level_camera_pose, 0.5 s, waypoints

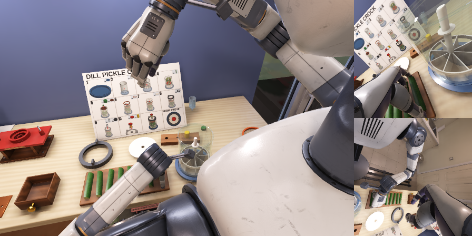R -73 205 403, -26 90 35, -44 21 -87, 14, tips 15 26 124, 15 67 125, 6 43 74, -10 40 66, -21 39 59. L -77 594 423, 0 100 1, 24 0 -97, 67, tips 15 10 124, 15 -100 125, 6 -44 67, -10 -40 59, -21 -40 53. Base. Camera 621, -1 63 78, 100 2 0
R482551351474590535456521413014t500500500i500500500m500500500r500500500l500500500 L481648356500600501524500403067t500500500i500500500m500500500r500500500l500500500 B500500500

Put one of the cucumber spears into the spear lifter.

R482551351474590535456521413012t499502500m500500499l500501500 L480642356507600495530493405052t500486503i500514502m500499496r499498498l500499498
